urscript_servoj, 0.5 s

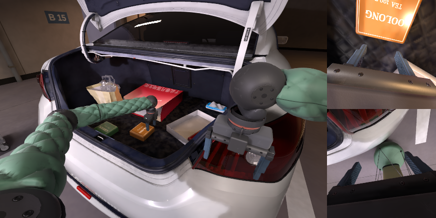R joints 99 26 -78 134 106 -96 109, 443 34 440, 0 0 -100, 0 -100 0, 110. L joints 63 61 -72 82 75 -84 109, 825 575 101, 0 5 -100, 100 -2 0, 71. Torso joints 481. Camera 139 51 745, 74 45 -50, 52 -86 0
servoj([1.7209, 0.4573, -1.3666, 2.3407, 1.8498, -1.6695, 1.9110]) # right
rq_move(0) # right
servoj([1.1046, 1.0563, -1.2528, 1.4272, 1.3085, -1.4585, 1.9082]) # left
rq_move(90) # left
set_torso([0.481])

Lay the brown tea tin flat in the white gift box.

servoj([1.7206, 0.4568, -1.3668, 2.3398, 1.8496, -1.6695, 1.9103]) # right
servoj([1.0691, 1.0548, -1.2553, 1.3987, 1.2882, -1.4179, 1.8970]) # left
